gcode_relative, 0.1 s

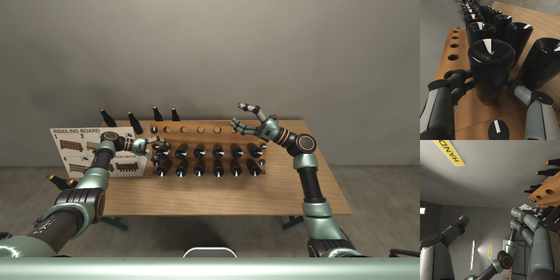R 553 -101 471, 46 87 17, 11 13 -98, 73, tips 0 -45 146, 12 45 147, -12 45 147. L 582 231 209, 16 -87 -48, -62 29 -73, 47, tips 0 32 145, 12 -31 147, -12 -32 147. Base. Head 0 52. Camera 131 1 862, 62 0 -79, 0 -100 0

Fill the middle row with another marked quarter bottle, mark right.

T1 G91 G1 X-0.5 Y-0.2 Z0.0 A0.0 B0.0 C0.0 S73.5
T2 G91 G1 X0.0 Y0.0 Z0.0 A0.0 B0.0 C0.0 S31.9
T2 M100 (thumb) 0.0 3.8 2.4
T2 M100 (index) 0.0 -2.5 1.5
T2 M100 (middle) 0.0 -3.4 1.6
